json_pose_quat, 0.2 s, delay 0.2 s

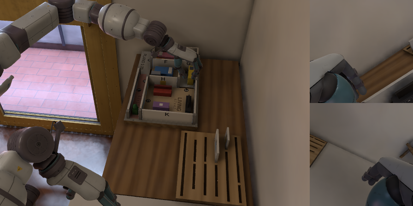R 651 -74 250, 0 -1 -100, 100 -5 0, 119, tips 21 -14 152, 30 130 154, 6 130 155. L 726 698 123, 20 5 -98, -96 -19 -21, 17, tips 21 -39 153, 30 -76 154, 6 -77 154. Base. Camera 947 -425 1042, -23 68 -70, 95 33 0
{"right": {"position": [0.651, -0.074, 0.250], "rotation": [0.004, 0.725, 0.688, -0.001], "gripper": 0.119, "thumb": [0.021, -0.014, 0.152], "index": [0.030, 0.130, 0.154], "middle": [0.006, 0.130, 0.155]}, "left": {"position": [0.726, 0.698, 0.123], "rotation": [0.084, -0.770, 0.630, -0.062], "gripper": 0.017, "thumb": [0.021, -0.039, 0.153], "index": [0.030, -0.076, 0.154], "middle": [0.006, -0.077, 0.154]}, "base": [0.000, 0.000, 0.000]}

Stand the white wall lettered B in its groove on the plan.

{"left": {"position": [0.786, 0.612, 0.119], "rotation": [0.098, -0.768, 0.628, -0.074], "gripper": 0.016, "thumb": [0.021, -0.040, 0.154], "middle": [0.005, -0.076, 0.154]}}
